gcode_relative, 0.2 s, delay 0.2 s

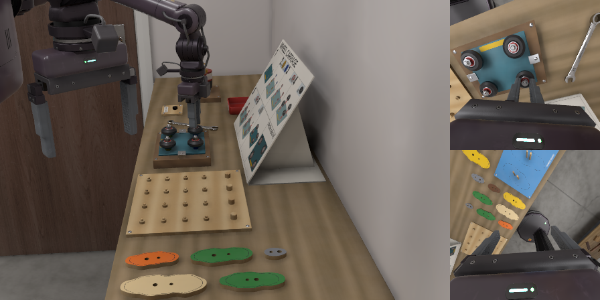R 373 -260 313, 0 0 -100, -74 -68 0, 110. L 432 469 65, 0 0 -100, 27 96 0, 19. Base. Camera 589 -914 571, -5 92 -39, 100 4 -2

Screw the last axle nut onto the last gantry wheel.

T2 G91 G1 X-0.6 Y0.6 Z0.2 A0.0 B0.0 C23.1 S18.5
